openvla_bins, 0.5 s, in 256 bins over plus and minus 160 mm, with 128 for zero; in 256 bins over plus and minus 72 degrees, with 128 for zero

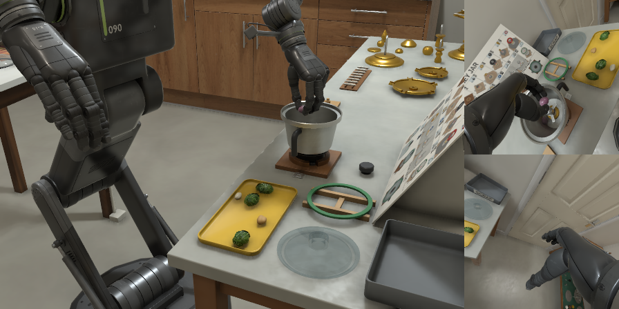R -212 -40 670, 3 89 46, 76 28 -59, 96, tips 15 -12 123, 21 106 124, 4 106 125, -13 107 122, -28 104 102. L 164 -110 1150, 3 89 45, -55 -37 75, 15, tips 15 -33 124, 23 -64 125, 6 -62 125, -10 -43 56, -22 -41 51. Base. Camera 584, -3 -89 -46

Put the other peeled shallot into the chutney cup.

128 128 128 128 128 128 255 128 128 128 128 128 128 128 128 128 128 128 128 128 128 128 132 152 145 128 128 128 1 128 128 128 128 128 128 128 128 128 128 128 128 128 128 128 128 128 128
